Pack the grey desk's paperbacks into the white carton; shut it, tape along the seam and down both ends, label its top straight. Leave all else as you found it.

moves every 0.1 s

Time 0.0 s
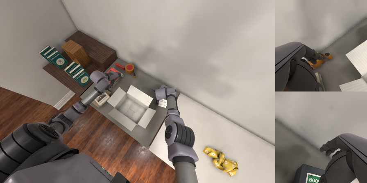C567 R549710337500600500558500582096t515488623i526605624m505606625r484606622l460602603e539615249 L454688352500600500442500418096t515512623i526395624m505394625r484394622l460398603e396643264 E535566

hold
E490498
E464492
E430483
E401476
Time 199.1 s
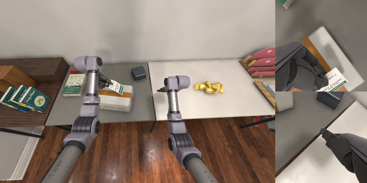C558 R550672338500591459473540588028t555604574i530641600m505654602r480645598l456622585e546634259 L451646355578562494561422487000t516460625i521448626m505449625r488459559l472461553e442617276 E500558

R486501499503482507500 L497503499499500498500
R485500499504482507500 L498504499499501498500
R486500500504482507500 L498504499
R485500500505481507500 L497503499499501499500
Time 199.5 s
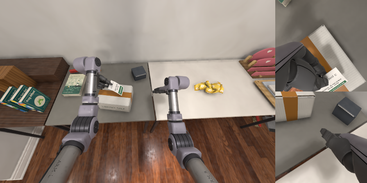C558 R544672338502593464448531579028t555604574i530641600m505654602r480645598l456622585e546634259 L450648355580560493559420488000t516460625i521448626m505449625r488459559l472461553e441617276 E500558

R486499500505482507500 L497503499
R486498500506483507500 L497503499499500498500
R486498499507483507500 L497503499499500498500
R486498499507483507500 L497503499
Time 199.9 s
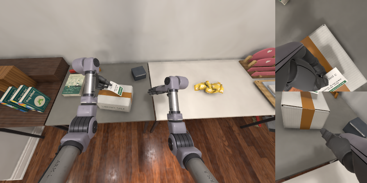C558 R538672338501596473427519566028t555604574i530641600m505654602r480645598l456622585e546634259 L449649354581558492557419489000t516460625i521448626m505449625r488459559l472461553e439617276 E500558

R485498499507483507500 L498503499499501499500
R486497501508483507500 L498503499499501498500
R487497500508485507500 L497502499
R491498500505490505500 L498501499499500499500
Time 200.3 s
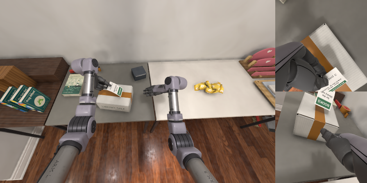C558 R532671339497599484412505547028t555604574i530641600m505654602r480645598l456622585e547634259 L448650354582556491555417490000t516460625i521448626m505449625r488459559l472461553e438616276 E500558

hold
L500500501
hold
hold
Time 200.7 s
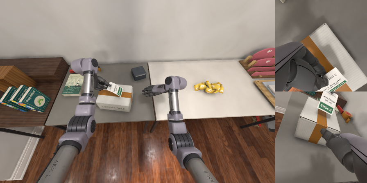C558 R531671339496599485410503544028t555604574i530641600m505654602r480645598l456622585e547634259 L448650354582556490555417490000t516460625i521448626m505449625r488459559l472461553e438616276 E500558

R494499500504494503500 L499501499t500493498
R489497500508488505500 L498502499500500499500
R485495500510484507500 L497503498499500498500
R485494500510484508500 L496503499
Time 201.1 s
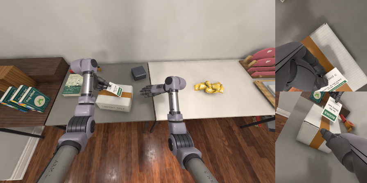C558 R527669339491599493405494531028t555604574i530641600m505654602r480645598l456622585e547634259 L447651354583555490554416491000t515460625i521448626m505448625r488459559l472461553e437616276 E500558

R487494500509486507500 L497503499499501499500
R489495500508489506500
R493497500505494504500 L499501499500500499500
hold
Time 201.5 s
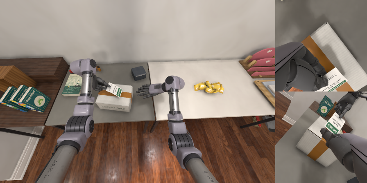C558 R522667339484599502402483515028t555604574i530641600m505654602r480645598l456622585e547634259 L446651353584554489553416491000t515460625i521448626m505448625r488459559l472461553e436616276 E500558

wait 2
R500500500
hold
L501500500
hold
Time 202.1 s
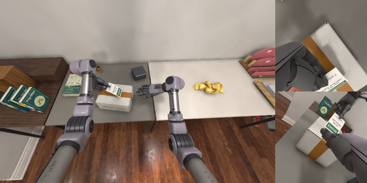C558 R522667339483599502403483515028t555604574i530641600m505654602r480645598l456622585e547634259 L446652353584553489553415491000t515460625i521448626m505448625r488459559l472461553e436616276 E500558

hold
hold
L500508500501499502500
L499517499503498505500
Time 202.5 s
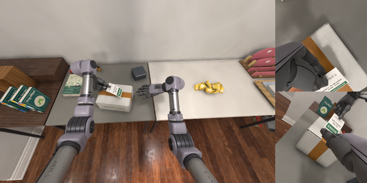C558 R522667339483599502403483515028t555604574i530641600m505654602r480645598l456622585e547634259 L446654353583555490554417491000t515460625i521448626m505448625r488459559l472461553e436617275 E500558

L499522499505498509500
L498522499505499512500
L498520500504499516500
L498518501503499518500
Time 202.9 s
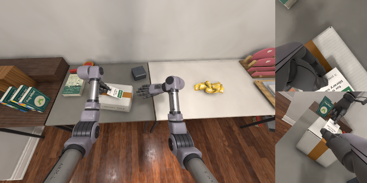C558 R522667339483599502403483515028t555604574i530641600m505654602r480645598l456622585e547634259 L445663353571570496569429487000t515460625i521448626m505448625r488459559l472461553e441623272 E500558

L498514501502500517500
L498511500502500514500
L498507500501500509500
hold
